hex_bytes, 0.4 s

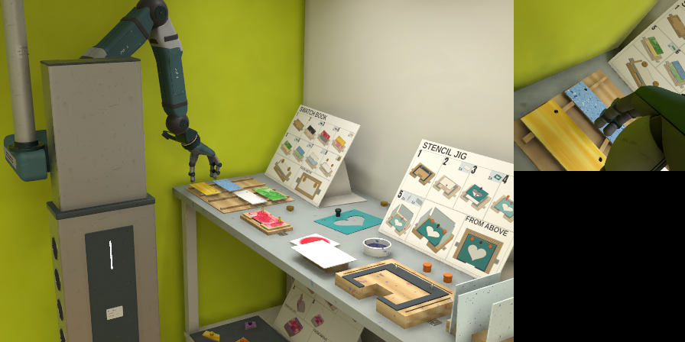R -184 621 2123, -4 100 4, 78 0 63, 68, tips 15 6 124, 21 88 126, 4 88 125. Base. Camera 683, 0 27 96, 100 0 0

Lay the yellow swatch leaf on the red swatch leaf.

8B18D69C67C880679B4C38008008008008008008008008007FB800801
